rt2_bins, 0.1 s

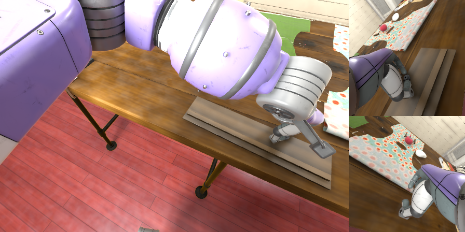R 297 -551 81, 0 -1 -100, 93 -36 0, 19, tips 17 23 106, 17 71 108, 6 43 74, -10 40 66. L 417 -215 1, 2 -3 -100, -54 84 -3, 9, tips 17 -30 106, 18 -65 108, 6 -44 74, -10 -40 66. Base. Head 11 55. Camera 182 14 356, 56 11 -82, 20 -98 0

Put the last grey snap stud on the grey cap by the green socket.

0 128 128 128 128 128 128 204 128 128 128 128 128 128 128 128 128 128 128 128 128 128 128 128 128 128 243 128 124 128 128 132 128 128 128 128 128 128 128 128 128 128 128 128
